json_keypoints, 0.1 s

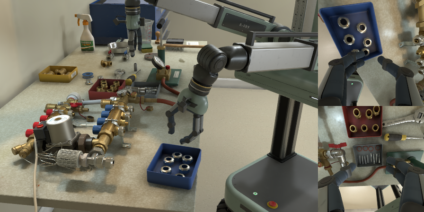R 605 -439 953, -1 0 -100, -71 -71 0, 70, tips 0 -44 144, 12 43 145, -12 43 145. L 786 65 851, 25 -24 -94, 29 -91 30, 30, tips 0 24 146, 12 -23 146, -12 -23 147. Camera 1353 737 1361, -54 -73 -43, -80 60 -1
{"right": {"points": [605.7, -439.5, 1072.5, 636.6, -407.4, 952.3, 572.8, -471.0, 952.7], "thumb": [0.0, -44.1, 144.0], "index": [11.5, 43.3, 145.1], "middle": [-11.5, 42.8, 145.3]}, "left": {"points": [756.9, 93.5, 964.3, 793.5, 42.5, 859.0, 779.2, 87.9, 843.9], "thumb": [0.0, 24.2, 145.8], "index": [11.5, -22.7, 146.3], "middle": [-11.5, -23.0, 146.8]}}

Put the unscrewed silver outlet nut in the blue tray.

{"right": {"points": [605.9, -439.6, 1072.4, 636.6, -407.6, 952.2, 573.0, -471.0, 952.6], "thumb": [0.0, -44.3, 144.0], "index": [11.5, 43.4, 145.3], "middle": [-11.5, 42.5, 145.4]}, "left": {"points": [755.5, 93.5, 970.3, 792.5, 41.4, 865.4, 777.5, 89.0, 849.6], "thumb": [0.0, 27.1, 145.8], "index": [11.5, -25.8, 146.3], "middle": [-11.5, -26.0, 146.8]}}
